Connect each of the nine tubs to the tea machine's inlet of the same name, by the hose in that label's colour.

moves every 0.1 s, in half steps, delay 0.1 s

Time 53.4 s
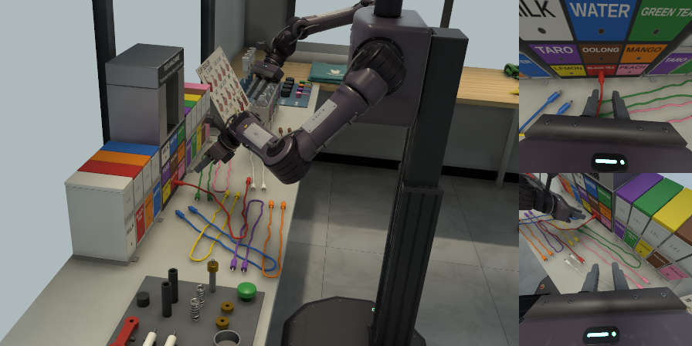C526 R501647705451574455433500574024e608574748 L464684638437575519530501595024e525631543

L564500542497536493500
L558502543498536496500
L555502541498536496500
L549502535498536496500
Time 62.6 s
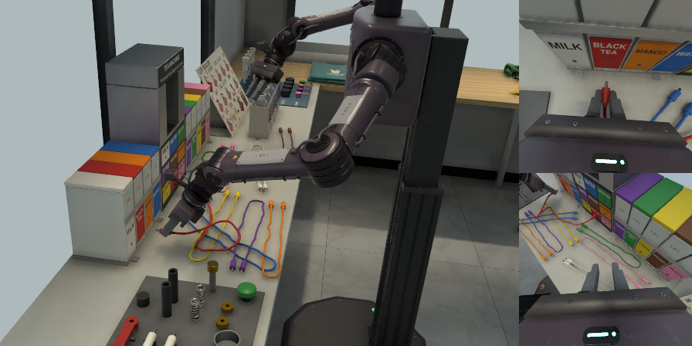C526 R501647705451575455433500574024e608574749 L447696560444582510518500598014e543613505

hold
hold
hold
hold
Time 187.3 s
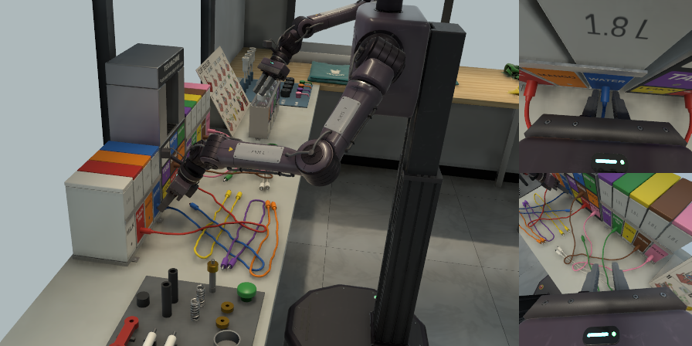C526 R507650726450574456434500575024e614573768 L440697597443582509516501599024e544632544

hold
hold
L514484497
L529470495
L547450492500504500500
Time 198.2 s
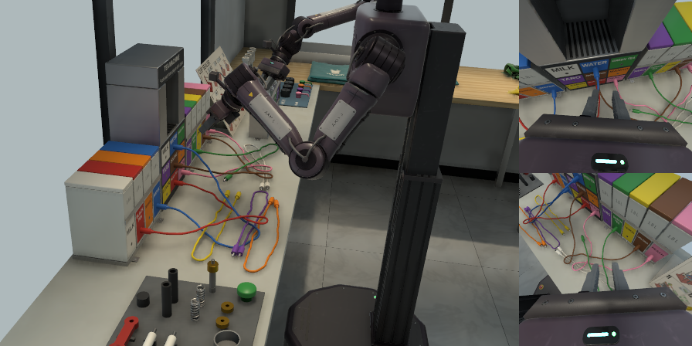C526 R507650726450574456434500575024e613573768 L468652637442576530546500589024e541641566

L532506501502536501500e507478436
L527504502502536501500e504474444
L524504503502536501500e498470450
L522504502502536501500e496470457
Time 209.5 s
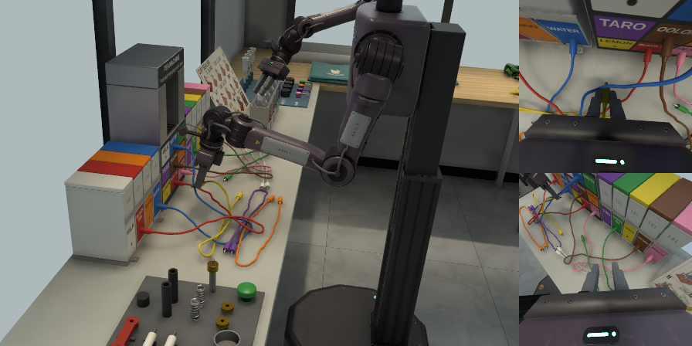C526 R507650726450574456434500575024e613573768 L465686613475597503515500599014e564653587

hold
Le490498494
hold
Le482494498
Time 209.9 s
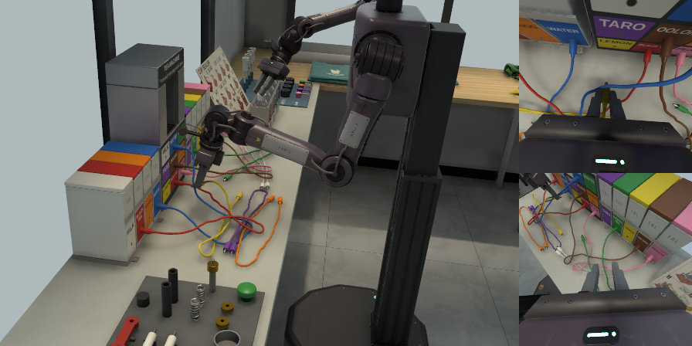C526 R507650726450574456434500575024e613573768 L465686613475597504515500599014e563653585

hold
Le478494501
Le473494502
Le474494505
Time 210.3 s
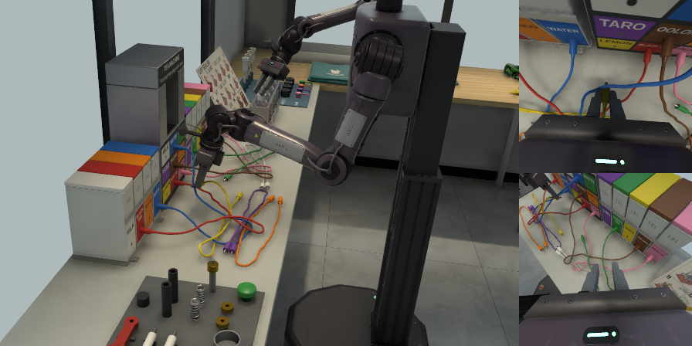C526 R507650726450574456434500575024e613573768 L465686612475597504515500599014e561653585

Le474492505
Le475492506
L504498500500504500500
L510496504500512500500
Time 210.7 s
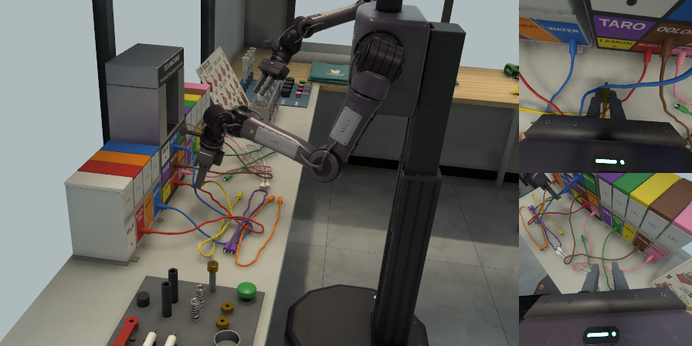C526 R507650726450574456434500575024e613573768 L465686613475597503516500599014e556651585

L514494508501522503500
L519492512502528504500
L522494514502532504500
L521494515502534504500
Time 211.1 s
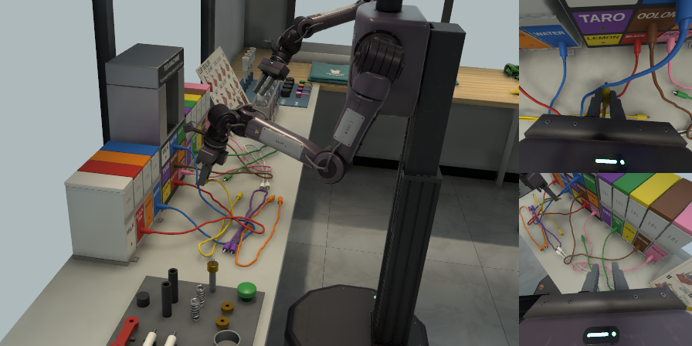C526 R507650726450574456434500575024e614573768 L468685615474596509533500594014e559652586

L521492515502534504500
L523492516502534504500
L524494515502534504500
L524492515504534505500
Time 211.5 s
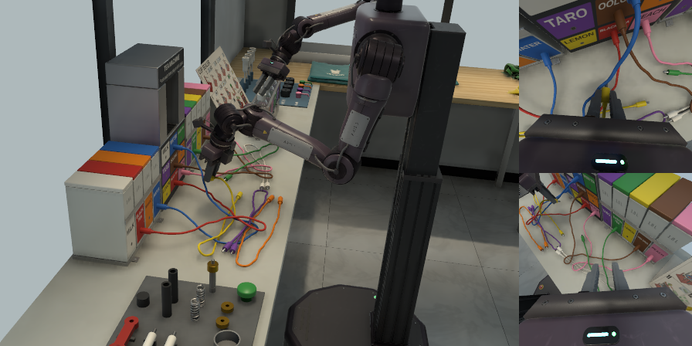C526 R507650726450574456434500575024e613573768 L473684619475595517556500583014e566654590

L526482516506534506500
L526470511507532507500
L526450504511522509500e519500514
L524436499514512511500e514500508
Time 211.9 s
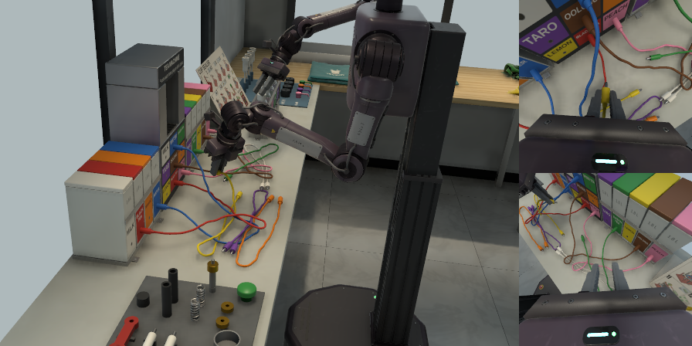C526 R507650726450574456434500575024e613573768 L478679622476593528575500566014e573654595

L518444497513506510500e507500504
L511464497507502507500e502500504
L504482498505500503500e499500502
L501492498e496500502
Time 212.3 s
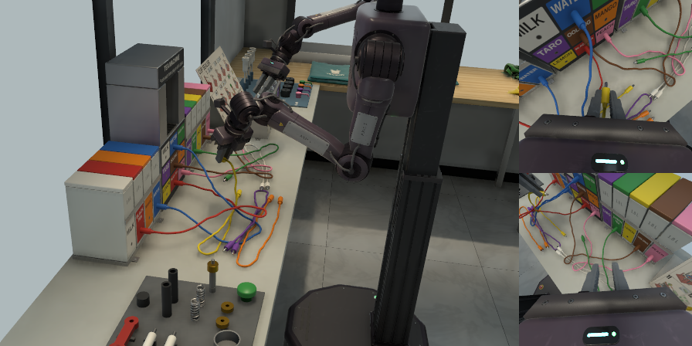C526 R507650726450574456434500575024e613573768 L481668622470589536577500563014e576654597

L501498498500500500500
hold
hold
hold
hold
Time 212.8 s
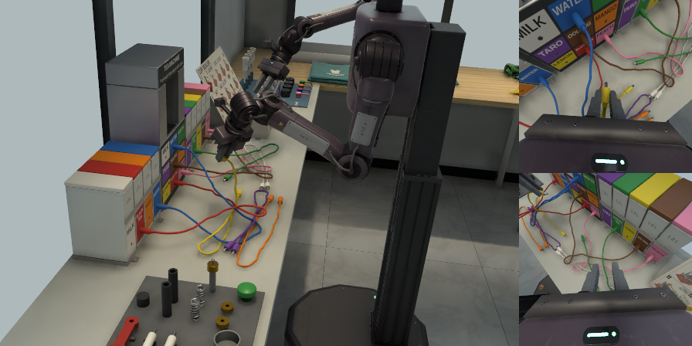C526 R507650726450574456434500575024e613573768 L481668622470588536577500564014e576654597

L502500497
hold
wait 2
L497498493500494500500
L493500489498488499500
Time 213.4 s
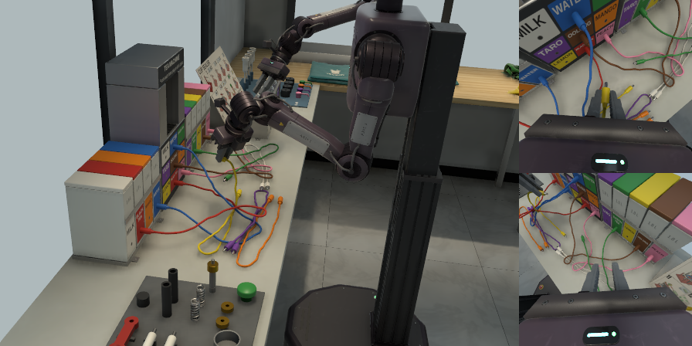C526 R507650726450574456434500575024e613573768 L481668622470588536577500564014e576654597

L485500482498480499500
L478502475498472499500
L476502471498466499500
L476502471497466498500
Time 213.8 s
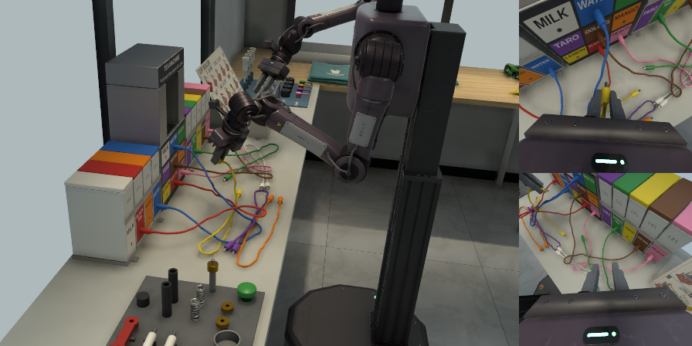C526 R507650726450574456434500575024e613573768 L477669618465589529564500576014e574654594

L477502472498466496500
L477504472499466497500
L478506475498466499500
L478510479498466499500
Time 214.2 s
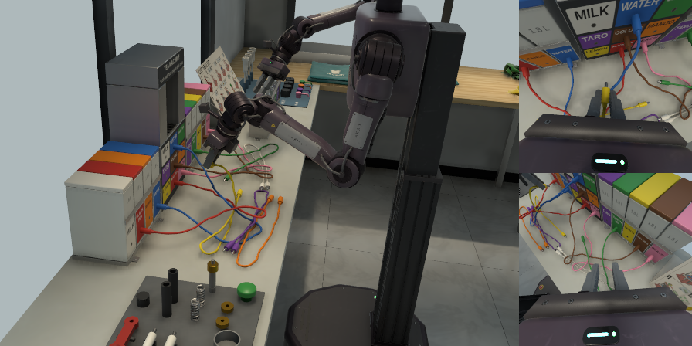C526 R507650726450574456434500575024e613573768 L472670612461590518542500591014e569654586

L478512482499466497500
L481516486501466498500
L481520488500466500500
L483522494500466500500
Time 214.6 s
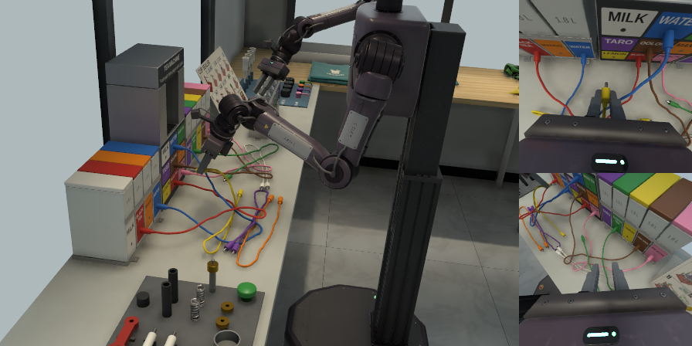C526 R507650726450574456434500575024e613573768 L467673609459591507517500599014e563653581

L483522494500464500500
L483524494499466497500
L483522494499466497500
L484520495501468498500
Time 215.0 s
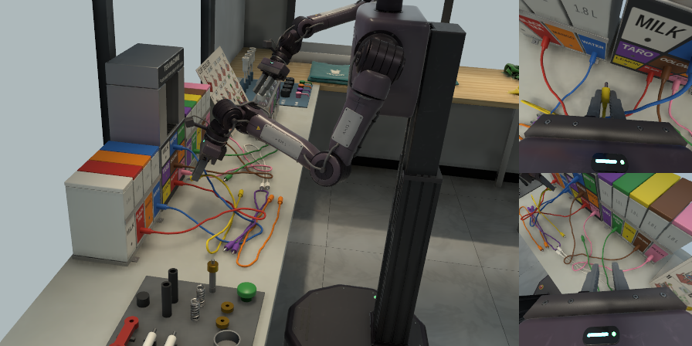C526 R507650726450574456434500575024e613573768 L462679608459591495490501600014e557651579

L490516494500476500500e488496504
L495510497500486500500e496498500
L499504497500494500500
L501498498502498501500
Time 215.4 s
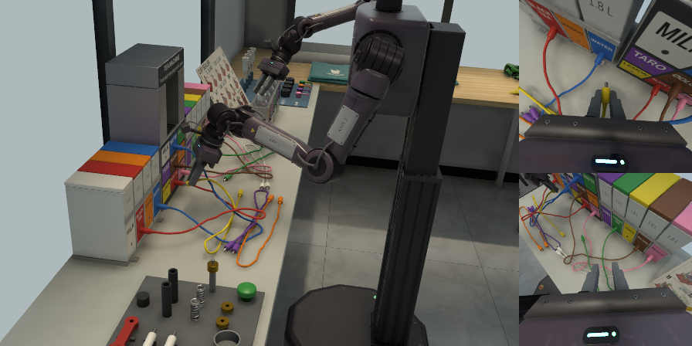C526 R507650726450574456434500575024e613573768 L460682607461591489474501597014e553650579

L501498498
hold
hold
hold
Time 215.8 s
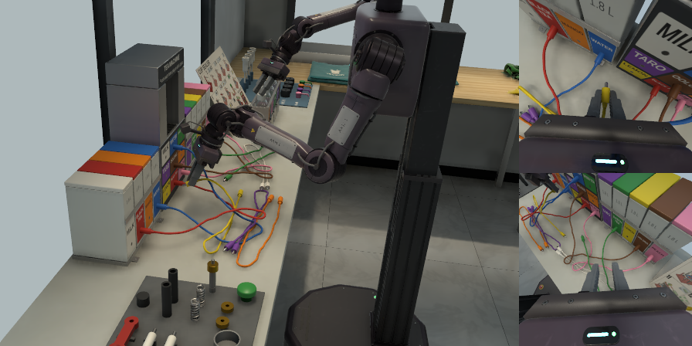C526 R507650726450574456434500575024e613573768 L460682607461591489474500597014e553650579

hold
hold
Le501500491
Le507502481
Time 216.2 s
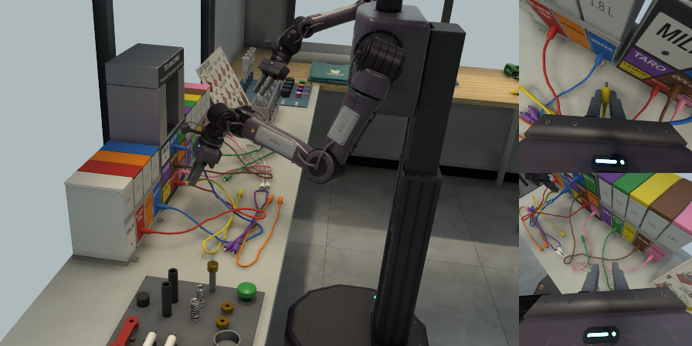C526 R507650726450574456434500575024e613573768 L460682607460591489474500597014e553650579

Le513504480
Le515504483
Le515502488
Le512502491
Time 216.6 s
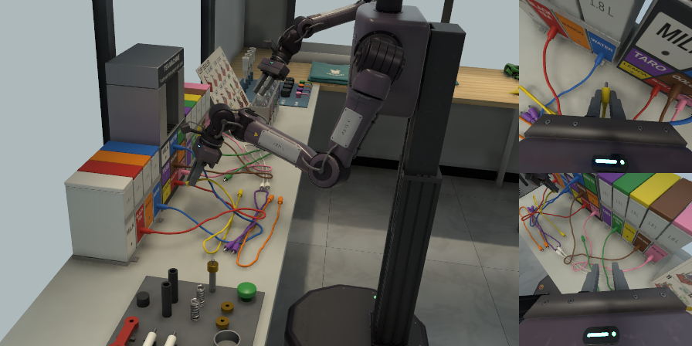C526 R507650726450574456434500575024e614573768 L460682607461591489474500597014e556651574

hold
Le509502494
hold
Le506500494
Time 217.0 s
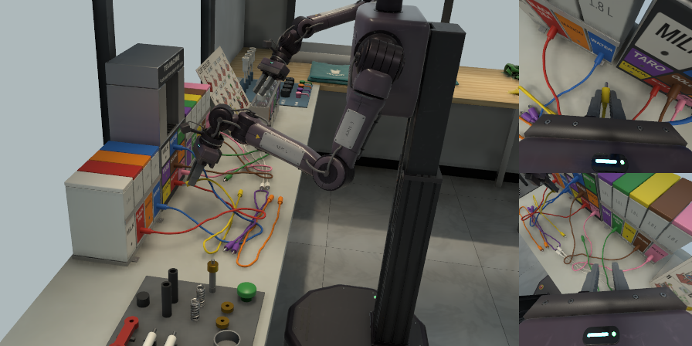C526 R507650726450574456434500575024e614573768 L460682607461591489474500597014e558651572

hold
hold
hold
hold
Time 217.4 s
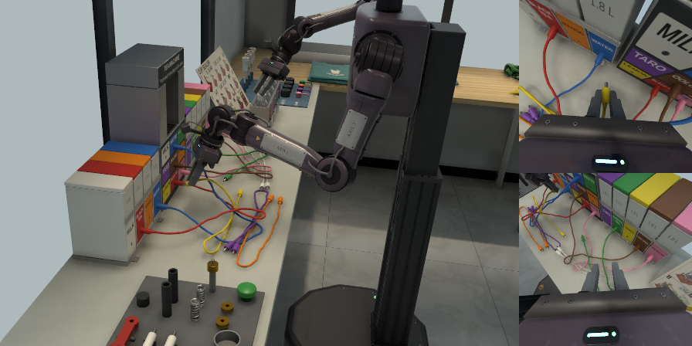C526 R507650726450574456434500575024e613573768 L460682607460591489474500597014e559651571

hold
Le486496501
Le480494502
Le475492503
Le466490505
Le459488505
Le449484506
Le439480507
L502498497e435478507
Le435478507
Le435478507
Le435478507
Le435478507
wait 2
L500502500499504502500
L498508503499508506500
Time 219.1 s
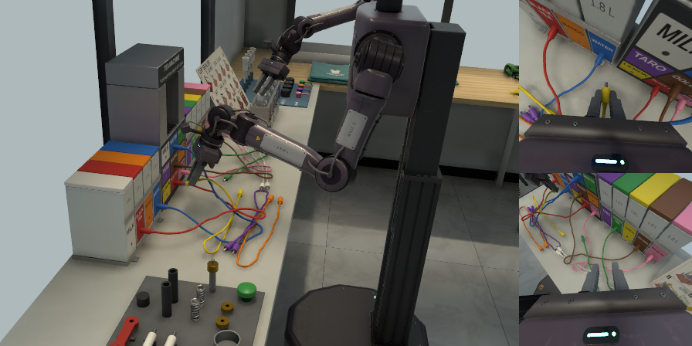C526 R507650726450574456434500575024e613573768 L460682607460591489474500597014e560651571

L494516506498514511500
L493522507498520515500
L492524509497524520500
L490526513499526521500
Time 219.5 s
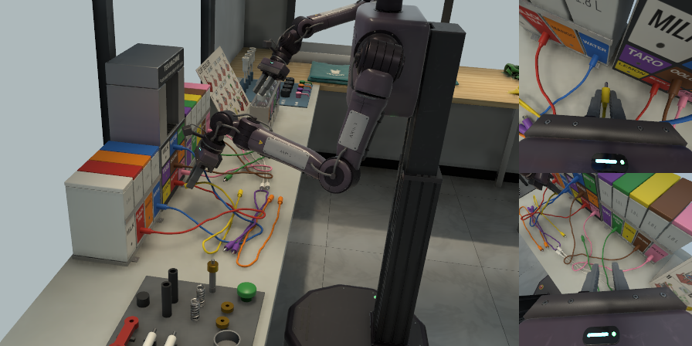C526 R507650726450574456434500575024e613573768 L458686609453588492484500599014e562652569

L489526514500526519500
L489528514500526519500
L492532516500524519500
L492536521503522518500
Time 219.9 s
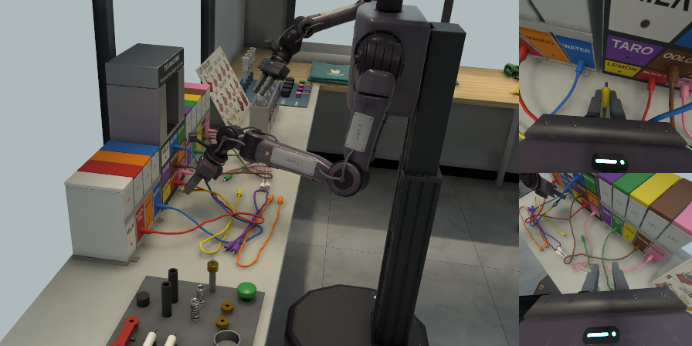C526 R507650726450574456434500575024e613573768 L456692612440580502504500600014e568652567

L496534521503514511500
L500524519501506506500
L501512510
L502504501
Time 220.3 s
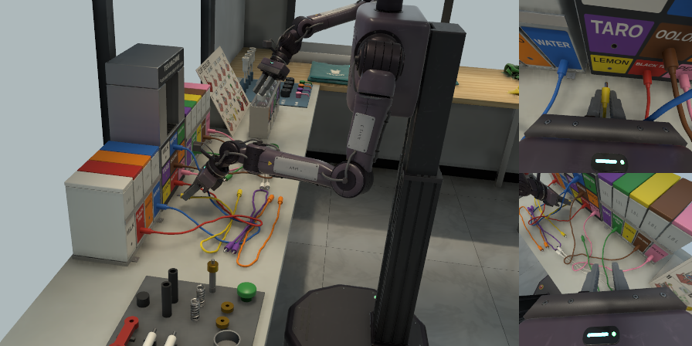C526 R507650726450574456434500575024e613573768 L454699617434574510515500599014e569652566

hold
hold
hold
Le476488474
L500498500e457476448
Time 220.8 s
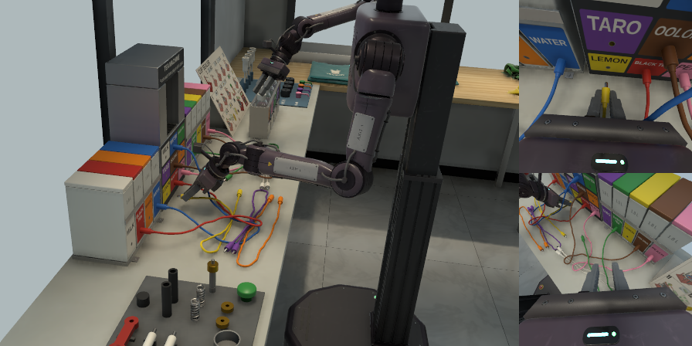C526 R507650726450574456434500575024e613573768 L454699617434574510515500599014e569652566

Le451470442
L502500497e452466449
Le451462453
Le450460460
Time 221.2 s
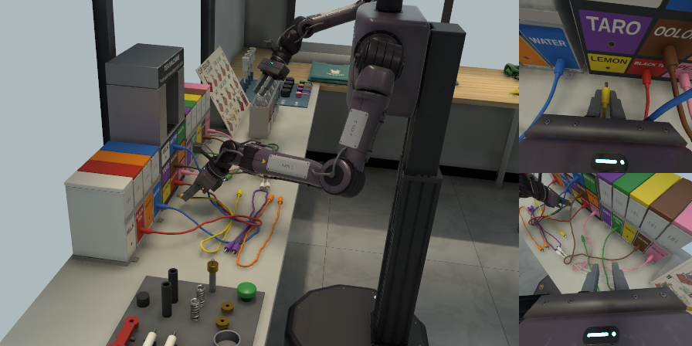C526 R507650726450574456434500575024e613573768 L454699617434574510515500599014e560646554

Le448460466
Le450458471
Le450456478
Le449454483
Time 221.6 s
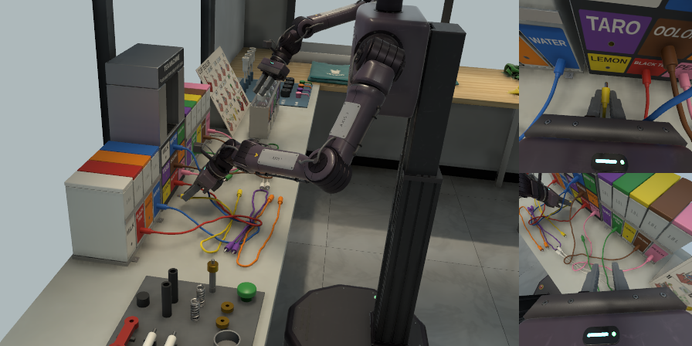C526 R507650726450574456434500575024e613573768 L454699617434574510515500599014e549637545

Le452454487
Le453454492
L502498501e453454497
Le455454500
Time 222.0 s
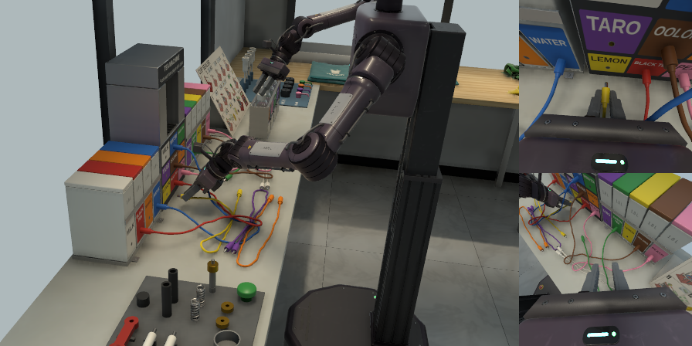C526 R507650726450574456434500575024e613573768 L455699617434574510515500599014e539626542

Le457454504
Le457452509
Le458452511
Le464458513
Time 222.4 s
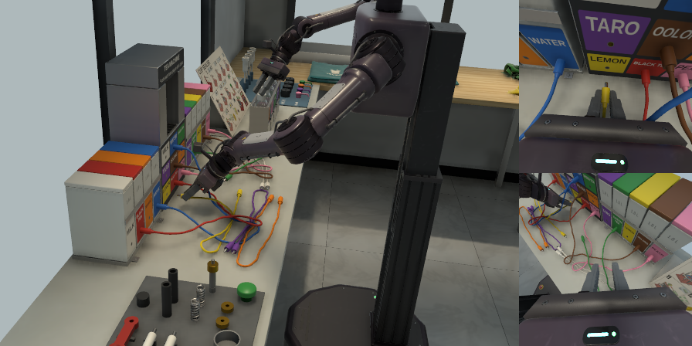C526 R507650726450574456434500575024e614573768 L454699617434574510515500599014e529616542

hold
L503500499
hold
hold
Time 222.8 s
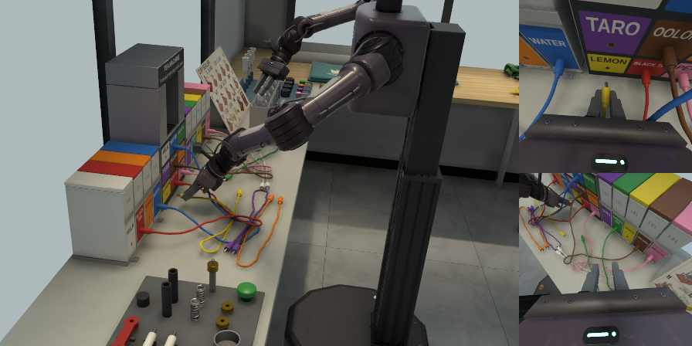C526 R507650726450574456434500575024e614573768 L454699617434574510515500599014e525610543

L498498499
L484498499501500498500
L470496503
L467496503
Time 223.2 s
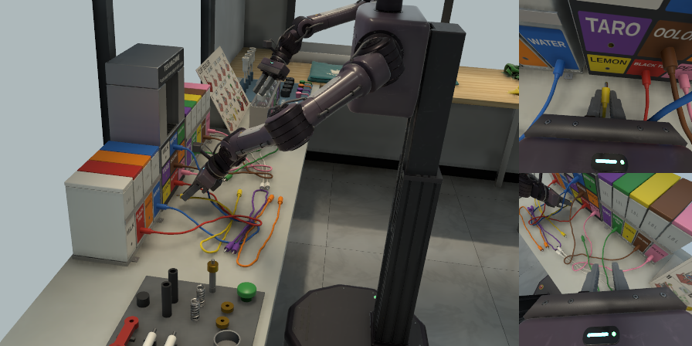C526 R507650726450574456434500575024e614573768 L453699617434575510515500599014e525611544

L473498502
L477498502500500500500
L477498502e487498520
L475498503
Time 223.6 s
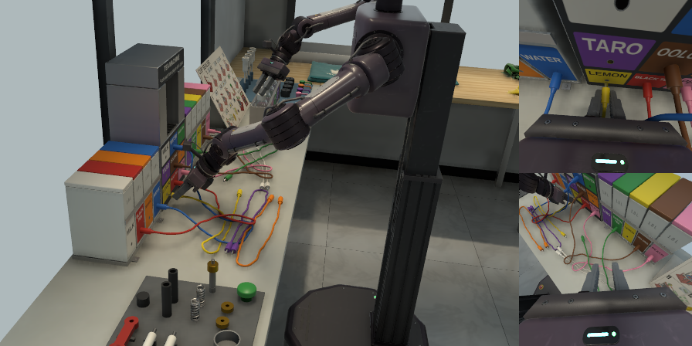C526 R507650726450574456434500575024e614573768 L447699618435575510515500599014e523611547

L471498501501498503500
L466498502501498506500
L460498504503498507500
L461496502503498507500
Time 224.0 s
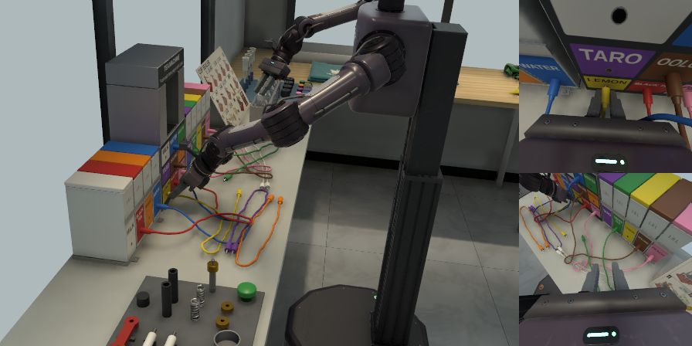C526 R508649726450574456434500575024e613573768 L444699619434575510516501599014e522611549

L467496501
hold
hold
L487498499501498503500
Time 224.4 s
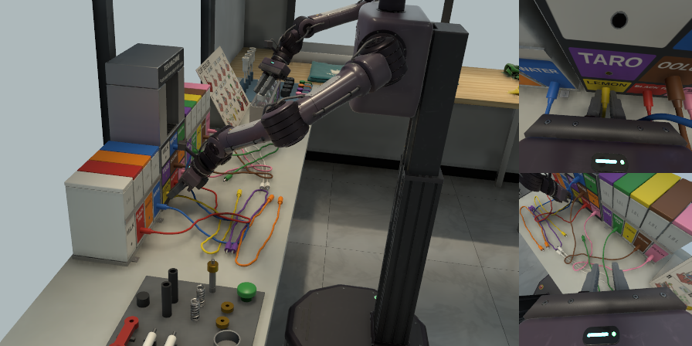C526 R508650726450574456434500575024e613574768 L443699619434574510516500599014e521611550

L502498497502498501500
L504498498
L506498499
hold
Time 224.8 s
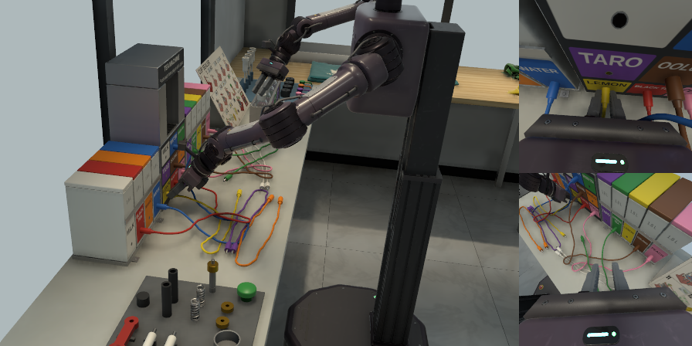C526 R506650726450574456434500575024e613573768 L443699619434574510516500599014e522611549

hold
L504498498500498500510
hold
hold
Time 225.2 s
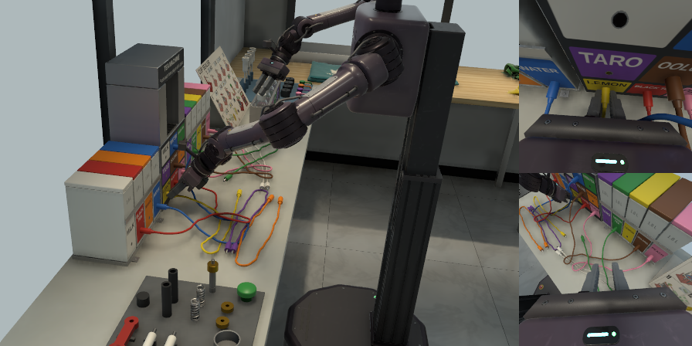C526 R507650726450574456434500575024e614573768 L443699619433574510515500599014e522611549

hold
hold
hold
hold
hold
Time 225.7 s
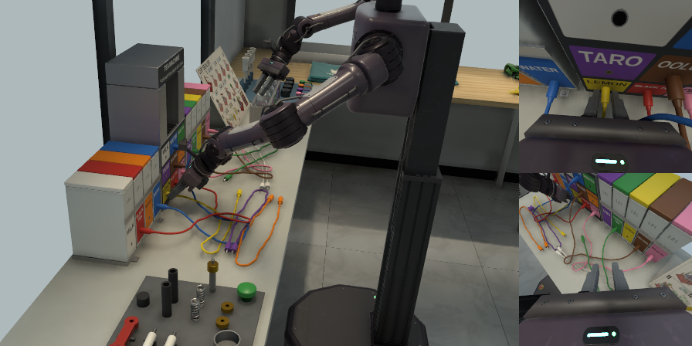C526 R507650726450574456434500575024e614573768 L444699619433574510515500599024e522611549

hold
hold
hold
hold
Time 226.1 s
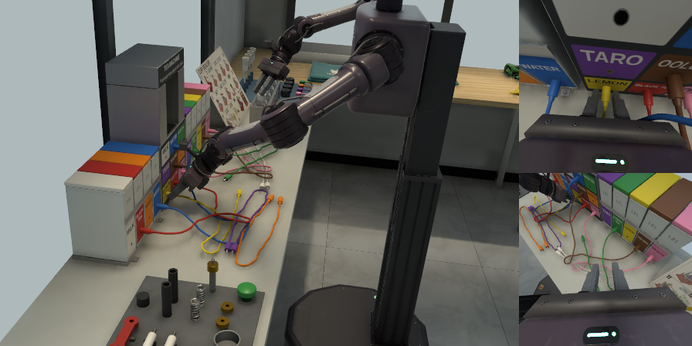C526 R507650726450574456434500575024e614573768 L444699619433574510515500599024e522611548

hold
L514484497
L528468493500500500500e505482477
L548446490500506500500e512470458
L567432490500512500500e523466444
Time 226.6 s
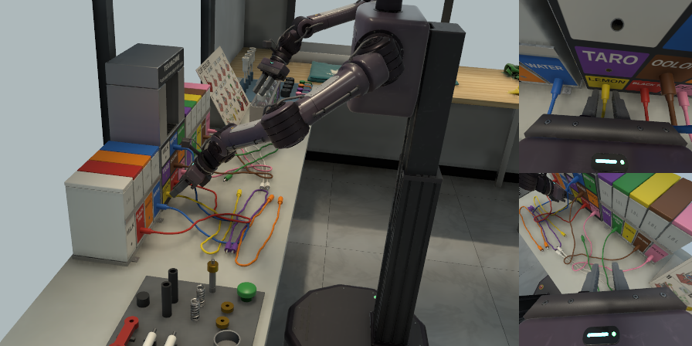C526 R507650726450574456434500575024e614573768 L446696618433574510515500599024e523610546

L580434495500522500500e532464440
L588448502499532497500e534464446
L593470513498536496500e532474456
L592490522498538496500e526484469
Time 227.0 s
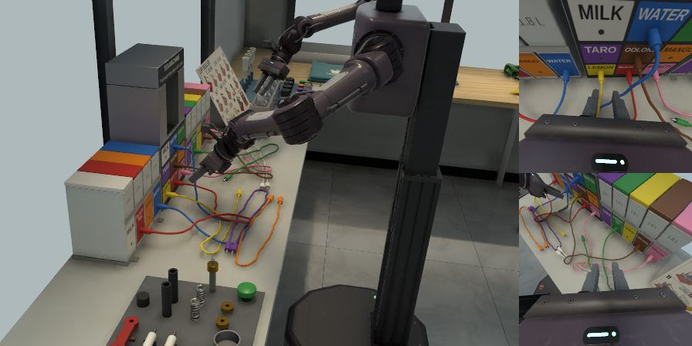C526 R507650726450574456434500575024e614573768 L463682618436574520531500595024e530601533

L588500526499538494500e519488481
L580504526499536494500
L572504524498538496500
L563504520498538496500
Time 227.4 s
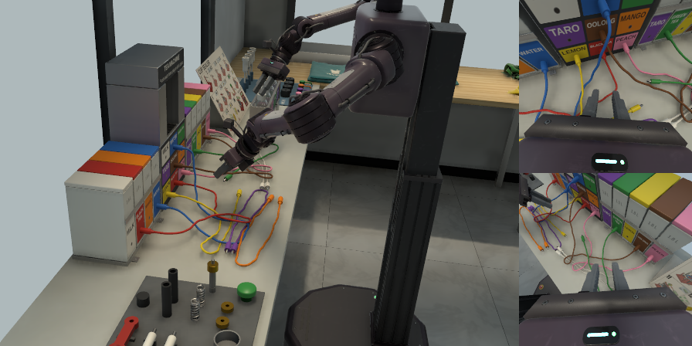C526 R507650726450574456434500575024e613573768 L482682623447577536556500583024e535599527

L552502515498536496500
L547502512499538497500
L542502512498538499500
L540502511498538499500
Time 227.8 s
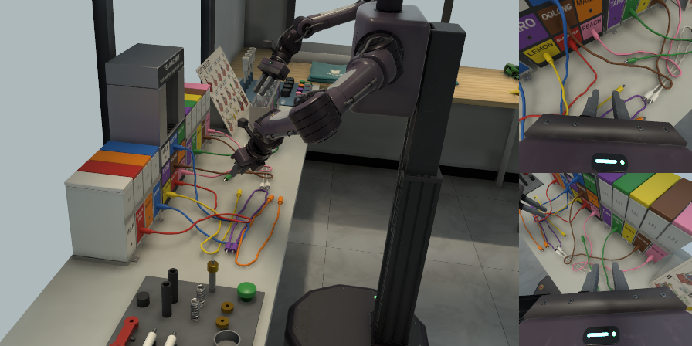C526 R507650726450574456434500575024e613573768 L494682627461579548577500563024e537597525

L540502511498538499500
L540502511498536499500
L540500511498536499500e490492505
L540500511498538499500e485490509
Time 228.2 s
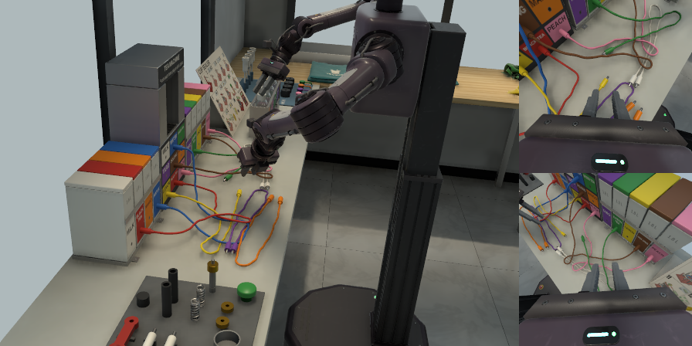C526 R507650726450574456434500575024e613573768 L503683630476580556592500539024e537596524

L540502508498538499500
L540502508498538499500
L540502508497538501500
L540504508497538501500
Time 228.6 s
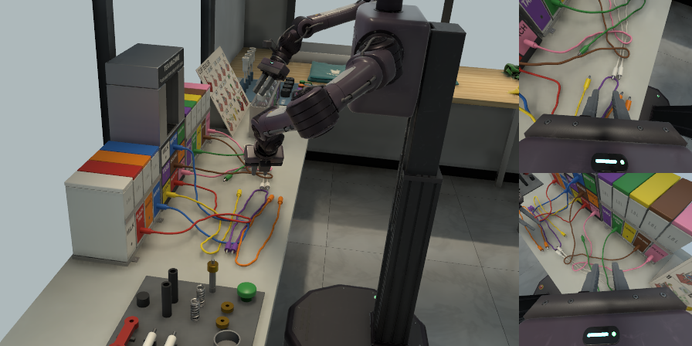C526 R507650726450574456434500575024e613573768 L511683633494580559599500511024e535595526

L538510507498536499500
L532518506498536499500
L524532503497538501500
L517544499499536502500
